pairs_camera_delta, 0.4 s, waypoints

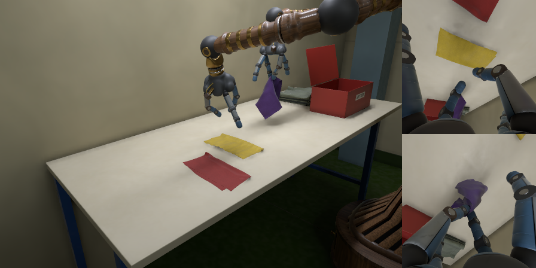R 364 -301 1487, 4 93 37, -54 -29 79, 0, tips 0 -11 182, 115 0 177, 0 7 182, -115 0 177. L 98 -97 1212, 21 76 61, -91 38 -15, 30, tips 0 25 179, 146 0 158, 0 -25 179, -146 0 158. Base. Camera 533, -4 -93 -36

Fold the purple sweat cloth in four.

R: position x=+0 y=+0 z=+0 rotation rx=-0.3 ry=-0.2 rz=-0.1 grip=+1 thumb thumb_x=+0 thumb_y=+28 thumb_z=-19 index index_x=+0 index_y=+0 index_z=+0 middle middle_x=+1 middle_y=-40 middle_z=-27 ring ring_x=+0 ring_y=+0 ring_z=+0 | L: position x=+0 y=+0 z=+0 grip=-1 thumb thumb_x=+0 thumb_y=+1 thumb_z=+0 index index_x=+0 index_y=+0 index_z=+0 middle middle_x=+0 middle_y=+0 middle_z=+0 ring ring_x=+0 ring_y=+0 ring_z=+0 | base forward=+0 left=+0 turn_left=+0.0
